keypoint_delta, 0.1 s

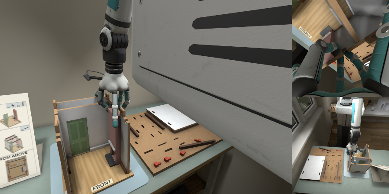R -110 253 507, -5 99 9, 86 -1 51, 21, tips 0 -18 147, 113 -37 129, 11 15 147, -11 15 147, -113 -36 129. Base. Camera 469, 2 36 93, 100 -5 0

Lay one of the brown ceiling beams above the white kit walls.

R501481500503500502495500498t500500500i500500500m500500500r500500500l501500500 B500500500
